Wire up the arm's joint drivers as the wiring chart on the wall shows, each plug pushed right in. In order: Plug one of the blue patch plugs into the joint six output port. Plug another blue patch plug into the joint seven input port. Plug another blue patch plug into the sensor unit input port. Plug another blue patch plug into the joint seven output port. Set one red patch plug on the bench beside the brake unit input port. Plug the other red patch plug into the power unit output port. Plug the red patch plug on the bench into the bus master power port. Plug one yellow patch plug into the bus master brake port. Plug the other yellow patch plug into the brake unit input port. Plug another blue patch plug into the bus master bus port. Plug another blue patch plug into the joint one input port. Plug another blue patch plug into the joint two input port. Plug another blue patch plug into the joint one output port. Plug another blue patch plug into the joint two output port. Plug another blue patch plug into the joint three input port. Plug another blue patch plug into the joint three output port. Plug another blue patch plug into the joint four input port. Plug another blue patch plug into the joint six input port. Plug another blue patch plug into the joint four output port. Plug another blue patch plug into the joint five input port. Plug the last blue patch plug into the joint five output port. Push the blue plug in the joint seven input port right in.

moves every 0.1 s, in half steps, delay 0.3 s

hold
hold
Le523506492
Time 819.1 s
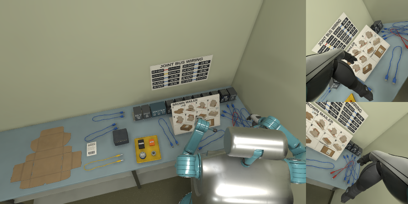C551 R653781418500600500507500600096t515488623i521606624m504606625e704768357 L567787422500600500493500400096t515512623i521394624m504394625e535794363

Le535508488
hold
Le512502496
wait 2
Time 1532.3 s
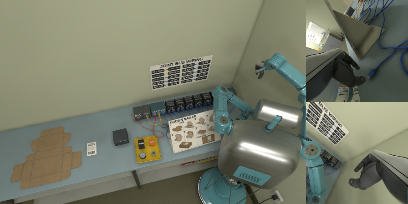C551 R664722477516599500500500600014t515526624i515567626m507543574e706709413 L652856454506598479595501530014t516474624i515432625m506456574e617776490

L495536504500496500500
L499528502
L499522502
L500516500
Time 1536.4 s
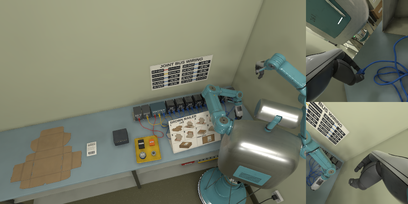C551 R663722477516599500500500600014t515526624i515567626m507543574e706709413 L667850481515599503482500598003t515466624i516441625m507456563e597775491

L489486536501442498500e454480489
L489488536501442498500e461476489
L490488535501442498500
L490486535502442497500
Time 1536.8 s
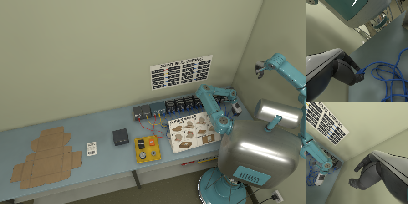C551 R664722477516599500500500600014t515526624i515567626m507543574e706709413 L664847489514598511441500581003t515466624i516441625m507456563e585771490

L492486536503440500500
L492486536503440500500e484470491
L492486536501442498500e484480491
L490488535501442498500e481496492
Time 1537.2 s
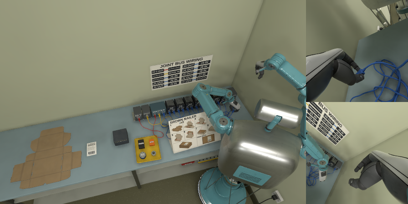C551 R663722477516599500500500600014t515526624i515567626m507543574e706709413 L662844497509598517412500548003t515466624i516441625m507456563e577766487

L493488537503442500500e485504494
L497496539502448501500e497516500
L504504542503458500500e507516505
L512516545501470498500
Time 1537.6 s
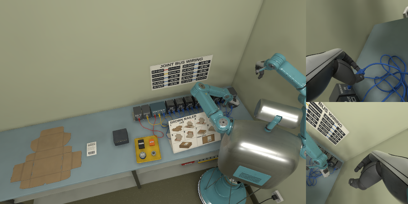C551 R663722477516599500500500600014t515526624i515567626m507543574e706709413 L660842505501598520400500507003t515466624i516441625m507456563e574761485

L521526547500482500500
L525538547
L530544548
L531546549
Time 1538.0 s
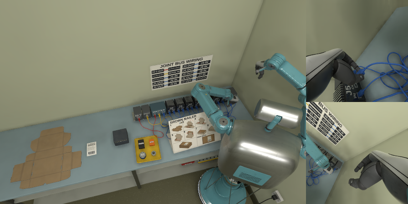C551 R663722477516599500500500600014t515526624i515567626m507543574e706709413 L661843514496598521402500479003t515466624i516441625m507456563e575764486

L529542545501502498500
L527536538
L520528531503502500500
L512518521e527510504
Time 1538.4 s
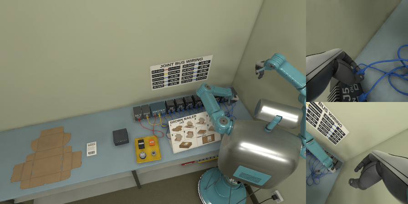C551 R663722477516599500500500600014t515526624i515567626m507543574e706709413 L667853525495598520402499478003t515466624i516441625m507456563e586769490

L506510512e516502502
hold
L500500503
hold
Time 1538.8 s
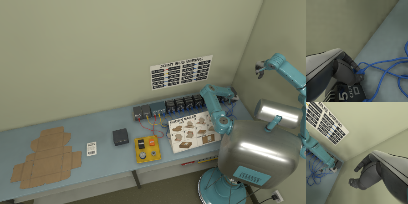C551 R664722477516599500500500600014t515526624i515567626m507543574e706709413 L671858530495598521402500479003t515466624i516441625m507456563e594773491

hold
L493504503500500497500
L484508506
L473514510501498496500
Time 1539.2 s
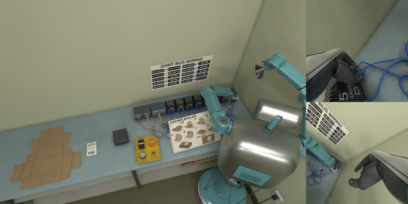C551 R663722477516599500500500600014t515526624i515567626m507543574e706709413 L671858531495598521402500479003t515466624i516441625m507456563e595773491

L469516512500498493500e467526494
L476512510e472526495
L486506510
hold
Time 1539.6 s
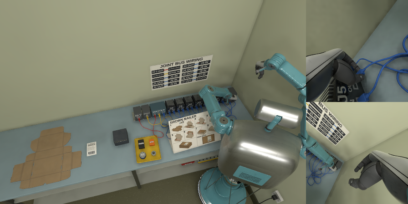C551 R664722477516599500500500600014t515526624i515567626m507543574e706709413 L667861532498598521402503478003t515466624i516441625m507456563e592775491

L499500502
hold
hold
hold
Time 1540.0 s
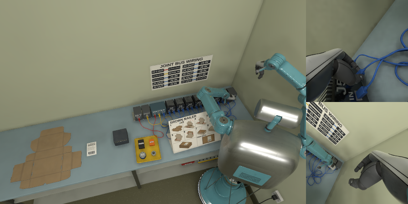C551 R664722477516599500500500600014t515526624i515567626m507543574e706709413 L665862534499598521402504478003t515466624i516441625m507456563e588778490

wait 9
L500500503
L499500504
L498500506
L499500509
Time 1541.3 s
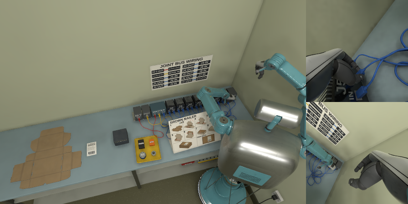C551 R663722477516599500500500600014t515526624i515567626m507543574e706709413 L665862534499598521402504478003t515466624i516441625m507456563e588778490

L497500510
L497500508
L496500509
L496500509
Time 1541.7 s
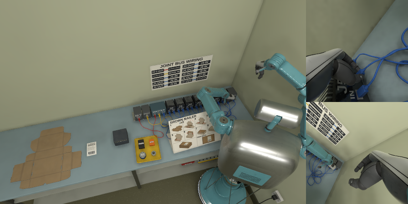C551 R663722477516599500500500600014t515526624i515567626m507543574e706709413 L665862535499598521402504478003t515466624i516441625m507456563e588779490

hold
hold
hold
hold
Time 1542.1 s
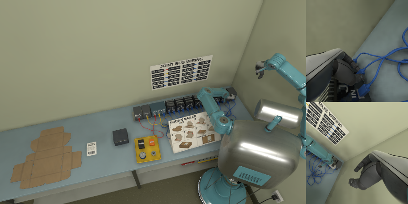C551 R664722477516599500500500600014t515526624i515567626m507543574e706709413 L664862536499598521402504479003t516466624i516441625m507456563e588780490

Lt501478492i504523490m500499500
Lt503466484i507534481
L496500509t504461479i508539476
L495500511t504460478i506539475
L494502513503500500500
L493500517m500500499
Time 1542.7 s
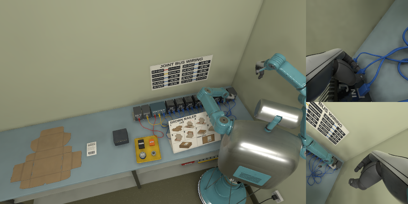C551 R663722477516599500500500600014t515526624i515567626m507543574e706709413 L664862536499598521402504478003t516466624i518442625m507455563e588780490

L491500520502498501500
L489500522
L488502524
L487502522
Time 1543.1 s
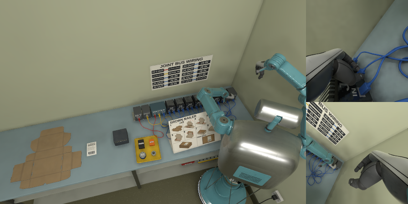C551 R664721477516599500500500600014t515526624i515567626m507543574e706709413 L664862537500598522402505479002t517465624i517442625m507455563e588781490

L487502518504498501500
hold
L494502508502498501500
L499502502500500500500
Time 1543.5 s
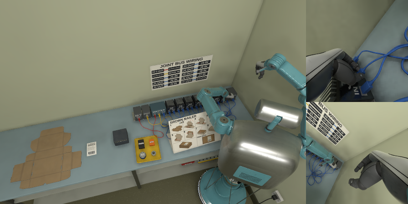C551 R664721477516599500500500600014t515526624i515567626m507543574e706709413 L664862539500598521402504479002t517465624i517441625m507455562e588782489

L502502501
hold
hold
hold
